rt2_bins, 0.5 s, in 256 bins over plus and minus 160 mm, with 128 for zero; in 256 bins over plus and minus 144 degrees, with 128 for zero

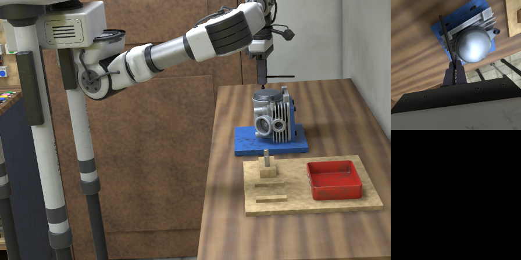R 638 241 174, 0 -1 -100, -23 -97 1, 4. Base. Camera 628 -1573 657, -10 94 -32, 99 8 -8

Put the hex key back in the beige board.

0 128 128 129 128 129 128 213 128 128 128
